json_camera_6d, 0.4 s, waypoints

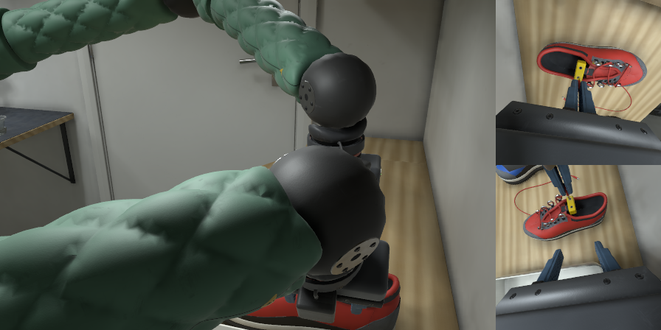R 82 143 470, 16 54 83, 96 9 -25, 60. L 117 99 600, 6 89 45, -96 -8 28, 4. Base. Camera 467, -1 -92 -38
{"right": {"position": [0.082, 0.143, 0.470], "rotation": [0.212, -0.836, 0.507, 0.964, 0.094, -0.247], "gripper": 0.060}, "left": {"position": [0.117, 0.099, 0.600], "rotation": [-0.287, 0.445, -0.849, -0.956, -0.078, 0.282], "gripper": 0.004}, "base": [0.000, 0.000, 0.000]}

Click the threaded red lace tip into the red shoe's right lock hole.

{"right": {"position": [0.082, 0.143, 0.470], "rotation": [0.212, -0.836, 0.507, 0.964, 0.094, -0.248], "gripper": 0.060}, "left": {"position": [0.118, 0.101, 0.597], "rotation": [-0.248, 0.596, -0.764, -0.966, -0.089, 0.244], "gripper": 0.000}, "base": [0.000, 0.000, 0.000]}
